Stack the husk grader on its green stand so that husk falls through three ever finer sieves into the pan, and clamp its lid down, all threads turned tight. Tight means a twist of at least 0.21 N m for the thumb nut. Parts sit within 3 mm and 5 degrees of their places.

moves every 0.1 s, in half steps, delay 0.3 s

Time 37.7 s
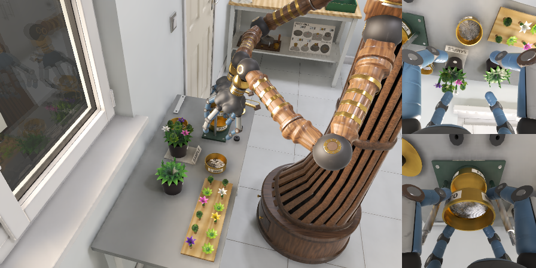C541 R524742581472596508417480448097t500441678i559500678m500558678r442499678e581675673 L519713512466594502564524427114t500567679i567500679m500433678r433500679e600665425

R501534502e504508499
R503522503e504506499
R504516501e505504497
R502514500e503504497
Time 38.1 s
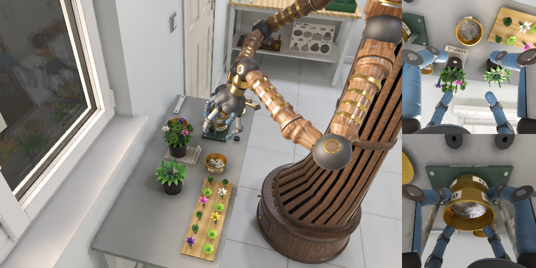C541 R524752581472596508417480448097t500441678i559500678m500558678r441499678e583678672 L519713512466594502564524427114t500567679i567500679m500433678r433500679e600665425

hold
hold
R501500502
hold
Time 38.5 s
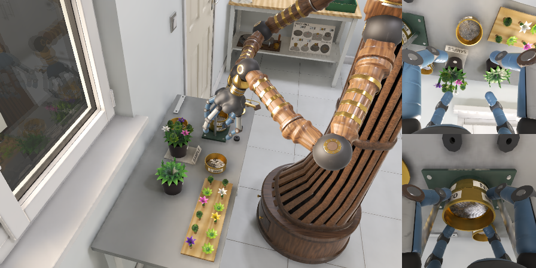C541 R524756581472596508417480448097t500441678i559500678m500558678r441499678e584680672 L519713512466594502564524427114t500567679i567500679m500433678r433500679e600665425

Rt500508498i488499497m500489498r512500498
Rt500503499i496500499m500496499r504500499
R501498502t500499500i501500500m500501500r499500500
Rt500499500i501500500m500501500r499500500
R501492502t500498500i502500500m500502500r499500500 L503502503
R504470501t500498500i502500500m500502500r498500500 L503522503500498500500
R504444501t500496500i504500500m500504500r496500500 L504548501
R501420502t500497500m500504500e480474507 L502570500499498498500
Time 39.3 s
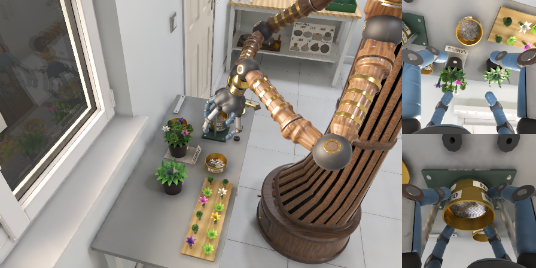C541 R524756581472596508417480448102t500439678i561500678m500560678r439499678e584680672 L519714512466594502564524427114t500567679i567500679m500433678r433500679e600665425

R501404502e473466508 L503584503
R499396506e473464510 L503588503500498498500
R498398514e476464512 L504588501500496498500
R497400528r499501500e481462520 L504584501
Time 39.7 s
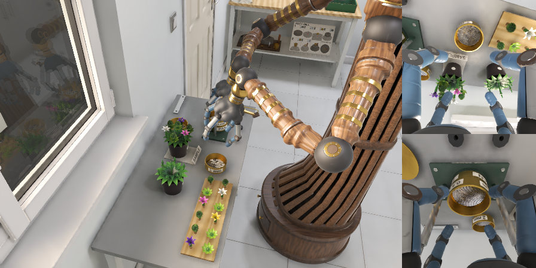C541 R524740581471596507417479448109t500435678i564500678m500564678r436499678e580675674 L520728512468595501565523428114t500567679i567500679m500433678r433500679e603671428

R495406542e488462530 L505576503500498498500
R493416558500502500500e495456544 L503556503499496498500
R490426572501502502500e494430563 L501536502
R486440585501502502500m500501501e506430572 L504518501
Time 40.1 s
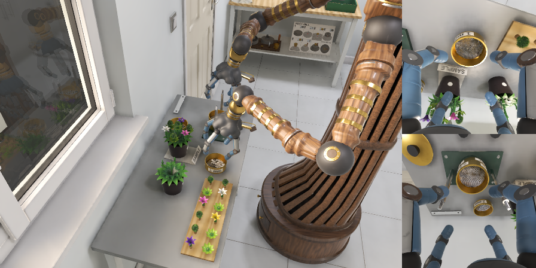C541 R523718587471596507417479448109t500435678i564500678m500564678r436500678e577667679 L520747512470595500567522429114t500567679i567500679m500433678r433500679e607677431

R486454594e527454571 L504504501
R487466598500504500500e542474569
R484474601501504502500e549478566
R484480601e552480563
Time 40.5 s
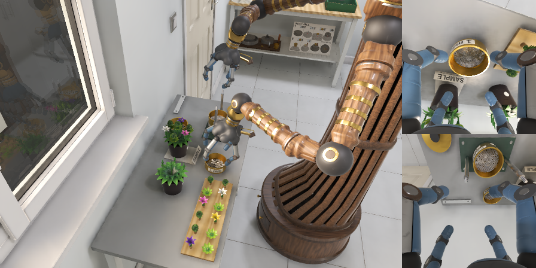C541 R521705604470595508417478449110t500435678i564500678m500565679r435500678e580655694 L520752512470595499568521430114t500567679i567500679m500433678r433500679e608679432

R484480601501502502500e553478559
R484480601e554480555
R485478599500504502500e555480551
R485478599
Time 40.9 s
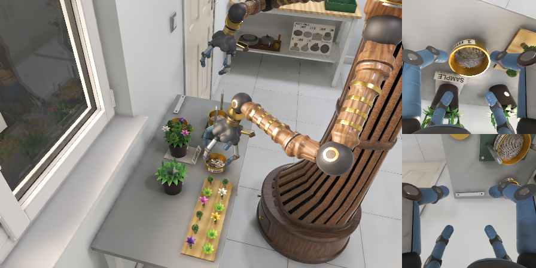C541 R518701623469595509416477450111t500435678i564500678m500566679r435500678e589651705 L520752512470595499568521430114t500567679i567500679m500433678r433500679e608679432

R487478600501502502500
R486480602
R485480599501502502500e547476535
R484480595501504502500
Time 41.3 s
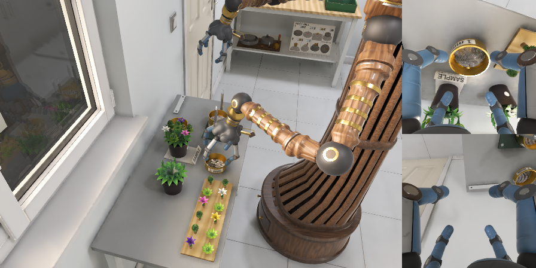C541 R514696648468594509416476452111t500435678i564500678m500566679r435500678e605646719 L520752512470595499568521430114t500567679i567500679m500433678r433500679e607679432

R486482587
R491486568501502502500
R494488546
R498492522
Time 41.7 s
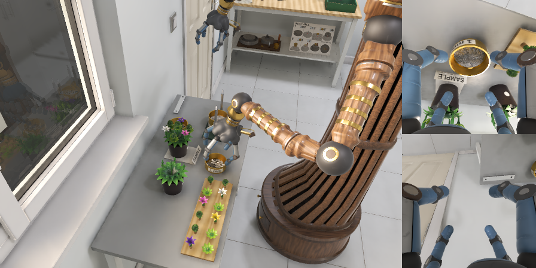C541 R510692669467594510415475453111t500435678i564500678m500566679r435500678e615642725 L520752512470595499568521430114t500567679i567500679m500433678r433500679e607679432

hold
hold
hold
hold
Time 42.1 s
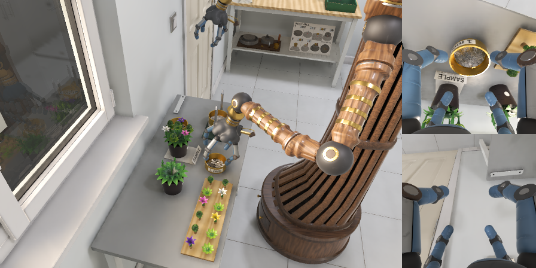C541 R509691676466593510415474453111t500435678i564500678m500566679r435500678e618641727 L520752512470595499568521430114t500567679i567500679m500433678r433500679e607679432

hold
R503498497
hold
R503498497
hold
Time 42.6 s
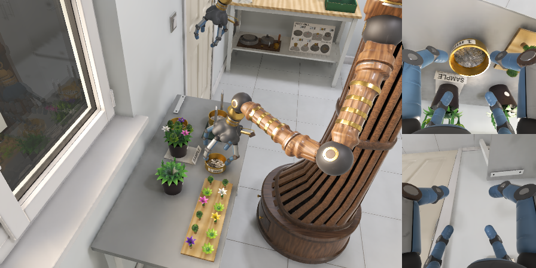C541 R509691675466593511415474453110t500435678i564500678m500566679r435500678e618641727 L520752512470595499568521430114t500567679i567500679m500433678r433500679e607679432

hold
L503524497
L503548497
L503556497
L502552499502500500500
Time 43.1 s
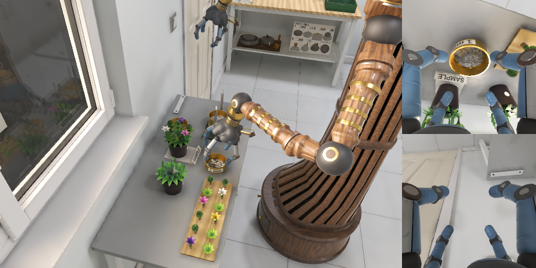C541 R509691675466593511415474453110t500435678i564500678m500566679r435500678e618641727 L520753512470595499568521430114t500567679i567500679m500433678r433500679e608679433

L502540499
L504528499
hold
L502502499
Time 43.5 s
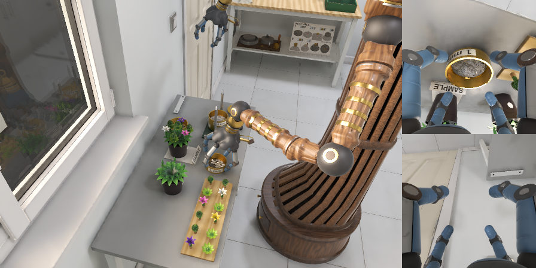C541 R509691675466593511415474453110t500435678i564500678m500566679r435500678e618641727 L520765512470595500568521430114t500567679i567500679m500433678r433500679e610683435

hold
Lt500495500i495500500m500505500r505500500
Lt500489500i489500500m500511500r511500500
Lt500488500i488500500m500512500r512500500
Lt500498500i498500500m500501500r501500500
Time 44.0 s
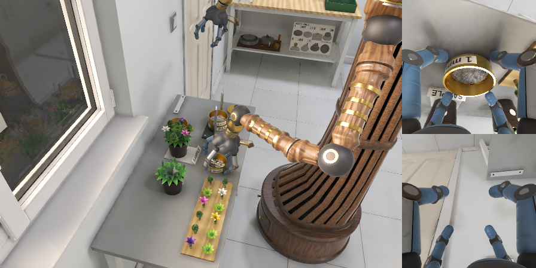C541 R509691675466593511415474453110t500435678i564500678m500566679r435500678e618641727 L520767512470595500568521430114t500567679i567500679m500434678r433500679e610684435

Lt500497499i496500499m500506499r506500499
Lt500492498i488500497m500514497r513500497
Lt500488497i483500496m500518496r518500496
hold
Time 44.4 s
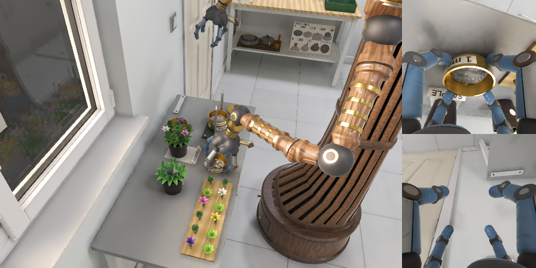C541 R509691675466593511415474453110t500435678i564500678m500566679r435500678e618641727 L520767512470595500568521430099t500559679i559500679m500440679r440500679e610683435

hold
Lm499516496
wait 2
L500470498500502500500e486484490
L500440498500504500500
L500416498500506500500
L502402500500506500500
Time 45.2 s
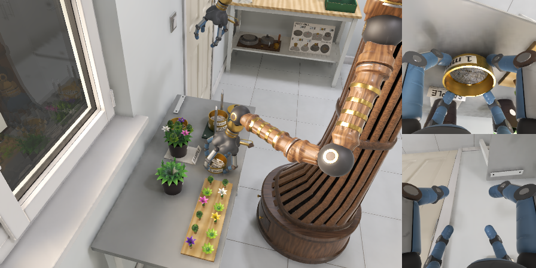C541 R509691675466593511415474453111t500435678i564500678m500566679r435500678e618642727 L520767512470595500568521430097t500559678i558501678m500441678r441500678e610682434

L503394505500506500500
L503396513500508500500
L502400525500508500500
L503406538500508498500e445468507
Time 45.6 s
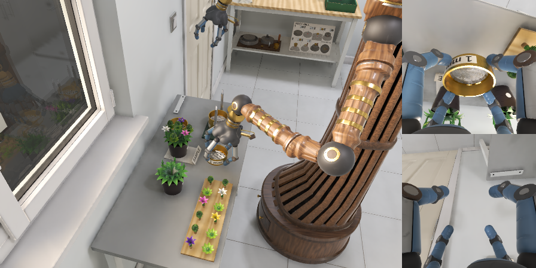C541 R509691675466593511415474453110t500435678i564500678m500566679r435500678e618642727 L520748512470595501565521427097t500559678i558501678m500441678r441500678e606675429

L505414555500508498500e433470518
L505424569500508500500
L506438582500508500500
L506452590500508500500
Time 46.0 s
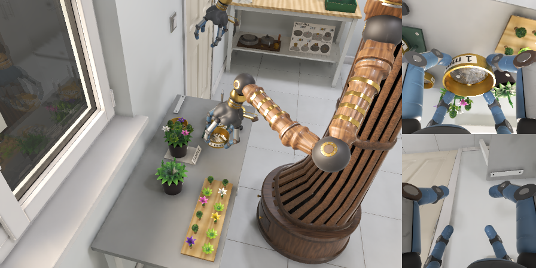C541 R509691675466593511415474453110t500435678i564500678m500566679r435500678e618642727 L521727519471596503561521424097t500559678i558501678m500441678r441500678e596669430

L506462597500508500500
L508470599500508500500e428494570
L508476599500506500500e432492573
L508480599501506502500e437492577
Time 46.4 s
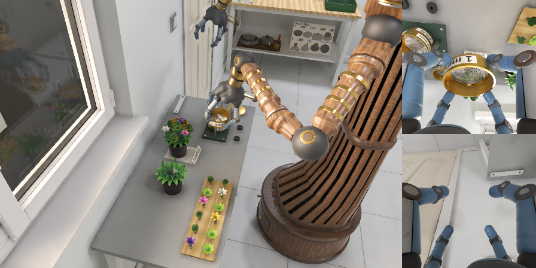C541 R509691675466593511415475453110t500435678i564500678m500566679r435500678e618642727 L522714537471596504556521420097t500559678i558501678m500441678r441500678e581667442

L509490601501508502500
L508504599502508500500
L508528589502508500500
L507552576502506500500
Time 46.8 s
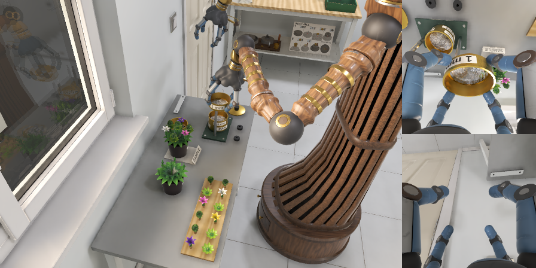C541 R509691675466593511415475453110t500435678i564500678m500566679r435500678e618641727 L523710557471596505553521418097t500559678i558501678m500441678r441500678e570666455

L506572551i485499497m498516497e500524541
L503580528
L503568511501502502500
L502546500
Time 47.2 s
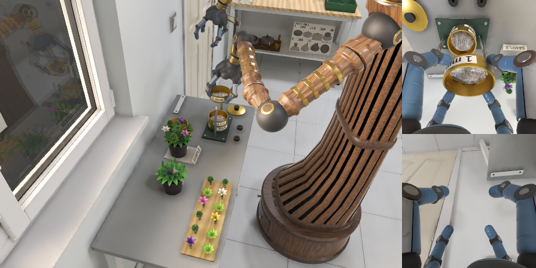C541 R509691675466593511415474453110t500435678i564500678m500566679r435500678e618641727 L524716577472596507549520415097t500559678i558501678m500441678r441500678e563669471

L501524496
L501506496
hold
hold
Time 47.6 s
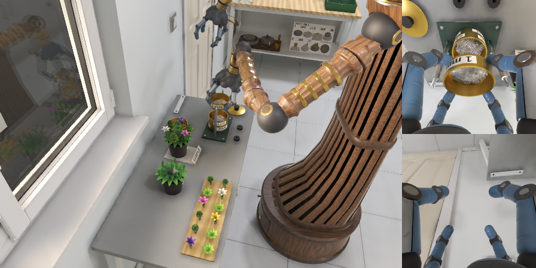C541 R509691675466593511415474453110t500435678i564500678m500566679r435500678e618641727 L525731581472596507548521415097t500559678i558500678m500441678r441500678e566674475

hold
hold
L501498496
L501498494
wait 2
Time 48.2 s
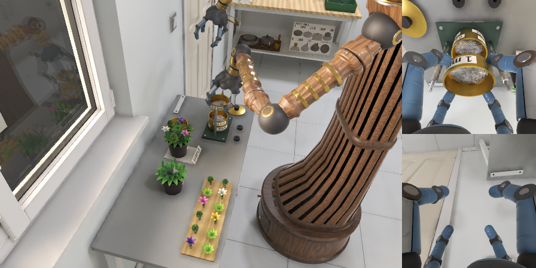C541 R509691675466593511415474453110t500435678i564500678m500566679r435500678e618641727 L524732581471596507548521415097t500559678i558500678m500441678r441500678e566674474

hold
L502526499
L502552499i485501497
L503556497e512516503
L503548497e508510502
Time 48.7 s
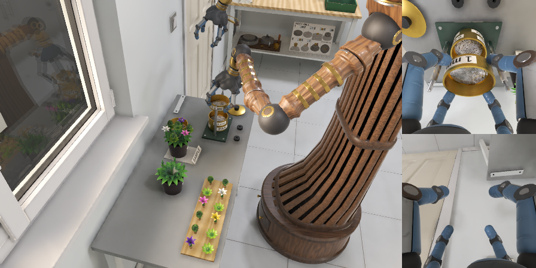C541 R509691675466593511415474453110t500435678i564500678m500566679r435500678e618641727 L524732581471595507548521415097t500559678i558500678m500441678r441500678e567675474

L503534497
L502522499
L502514499
L502514499
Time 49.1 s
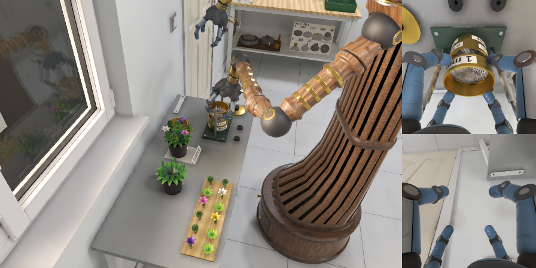C541 R509691675466593511415474453111t500435678i564500678m500566679r435500678e618641727 L524744581471596507548521415097t500559678i558501678m500441678r441500678e569678474

hold
hold
hold
Lt500492499i489500498m499512498r512500498
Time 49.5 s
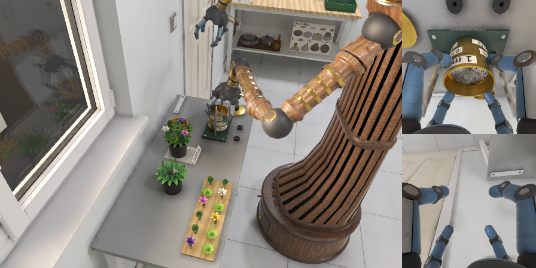C541 R509691675466593511415474453111t500435678i564500678m500566679r435500678e618642727 L525748581471596507548521415097t500559678i558501678m500441678r441500678e570679474

L502498499500500500500t500497499i496500499m500504499r504500499
Lt500501500i501500500m500499500r499500500
L500494498
L500468498i501500500
L502438499t500501500i501500500m500499500r499500500
L503412497t500505500i505500500m500495500r495500500e475468500
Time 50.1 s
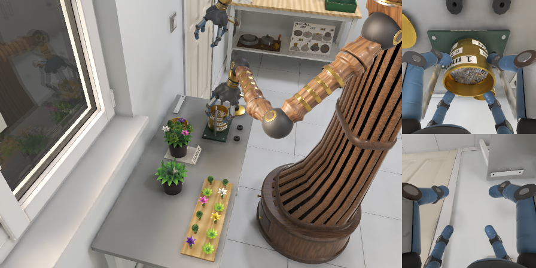C541 R509691675466593511415474453110t500435678i564500678m500566679r435500678e618642727 L525748581472596507548520415101t500560678i560501678m500440679r440500679e570679474

L500396498t500507500i507500500m500493500r493500500e467460502
L490390498e464456505
L478394496500500500500e463454509
L454410494e463452509
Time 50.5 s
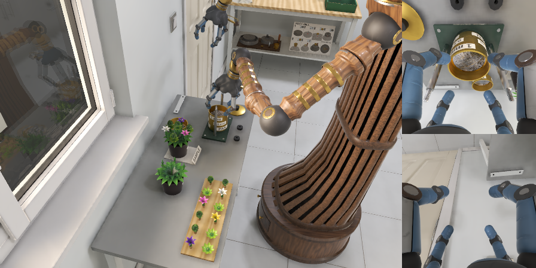C541 R509691675466593511415474453111t500435678i564500678m500566679r435500678e618641727 L525733581471596507548521415106t500563678i563501678m500437679r437500679e567676474

L428432492e465454510
L407470491500500502500e472462512
L399506491e480476513
L399532491e488488515
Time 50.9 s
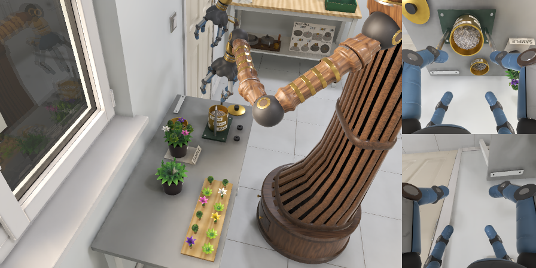C541 R509691675466593511415474453111t500435678i564500678m500566679r435500678e618642727 L514711580471596507548521415114t500567678i567501678m500433678r433500679e558663475

L404546490e491496520
L412560490e496504524
L420570492e500510525
L434582493503500505500e501516529
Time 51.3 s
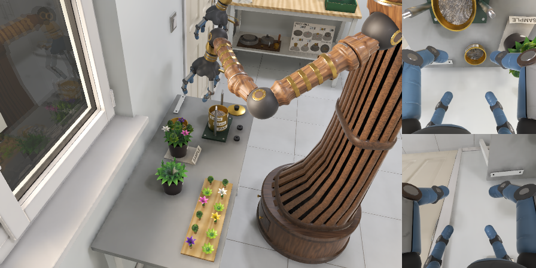C541 R509691675466593511415474453111t500435678i564500678m500566679r435500678e618641727 L492716579471596507548520415114t500567678i567501678m500433678r433500679e555660479

L446592492e505522530
L463598493e511530532
L477596494e512532532
L492580498e512528526
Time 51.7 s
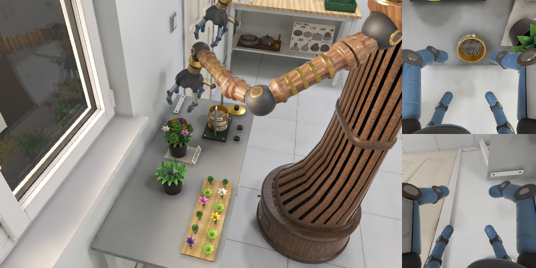C541 R509691675466593511415474453110t500435678i564500678m500566679r435500678e618641727 L477734578471595508548521415114t500567678i567501678m500433678r433500679e554662485

L501554496
L503528497
hold
hold
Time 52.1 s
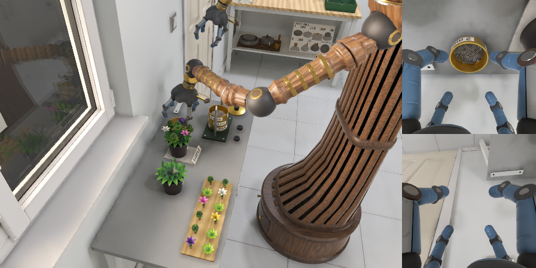C541 R509691675466593511415474453110t500435678i564500678m500566679r435500678e618641727 L473751577470595508548522415114t500567678i567501678m500433678r433500679e557668489

hold
hold
hold
L502524499
L502548499
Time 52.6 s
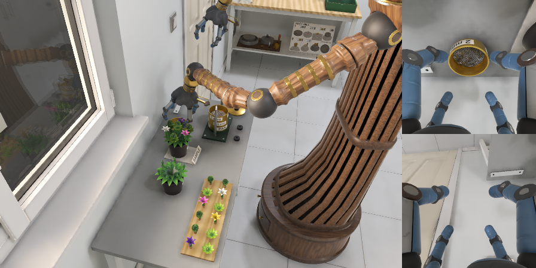C541 R509691675466593511415474453110t500435678i564500678m500566679r435500678e618641727 L473752577470595508547522415114t500567678i567501678m500433678r433500679e557668489

L502558499
L500550498500500502500
L502538499
L502524499e500502515
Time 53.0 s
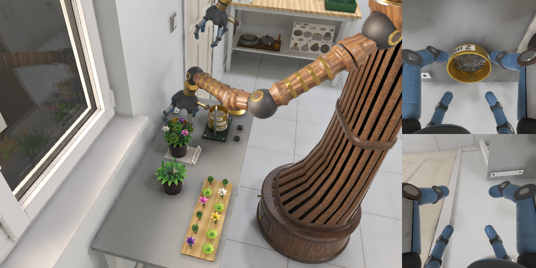C541 R509691675466593511415474453110t500435678i564500678m500566679r435500678e618641727 L473759578470595508547522415114t500567678i567501678m500433678r433500679e558670491

L501512496
hold
hold
Lt500498500i498499500m500503500r503500500
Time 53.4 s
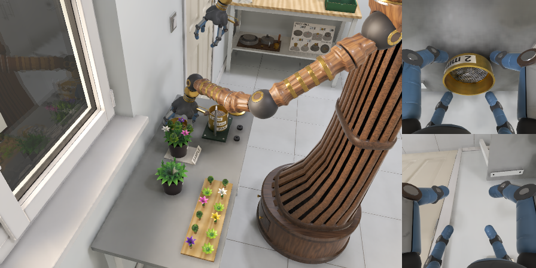C541 R509691675466593511415474453110t500435678i564500678m500566679r435500678e618641727 L473767578469595508547522415114t500567678i567501678m500433678r433500679e560673495

Lt500492500i492499500m500508500r508500500
Lt500488500i488500500m500512500r512500500
Lt500488500i489500500m500512500r512500500
Lt500499500i497500500m500503500r503500500
Lt500495498i491500498m500510498r509500498
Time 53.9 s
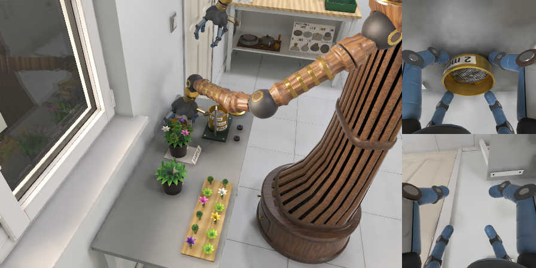C541 R509691675466593511415474453110t500435678i564500678m500566679r435500678e618641727 L473767578469595508547522415101t500560679i561500678m500439679r440500679e560673495

Lt500490497i484500496m500517496r516500496
Lt500488497i483500496m500518496r517500496
Lm500517496
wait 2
L502470499
L502438499
L500412498
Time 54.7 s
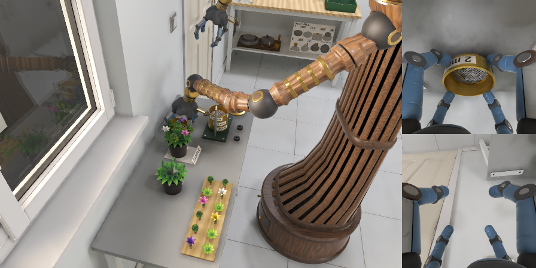C541 R509691675466593511415474453110t500435678i564500678m500566679r435500678e618641727 L473767578469595508547522415098t500559678i559500678m500441679r442500679e560673495

L504402499e478464480
L509396498e476460480
L513394499e480462482
L523398500e484468481
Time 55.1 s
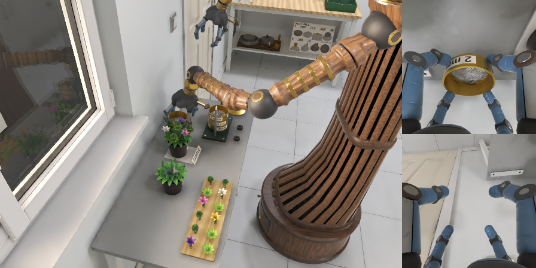C541 R509691675466593511415474453110t500435678i564500678m500566679r435500678e618641727 L473751577469595508547523415098t500559678i559500678m500441679r442500679e557668489

L537402501e487470480
L553410503e491476479
L567420503e497484481
L581436504e500494484
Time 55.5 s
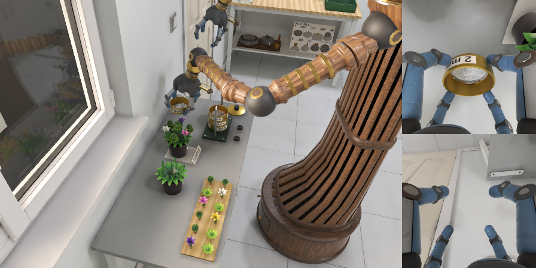C541 R509691675466593511415474453110t500435678i564500678m500566679r435500678e618641727 L478729578469595508547523415098t500559678i559500678m500441679r442500679e555661483

L589448506e504500484
L597462506e507506489
L602474505e510512492
L606490506e516522496
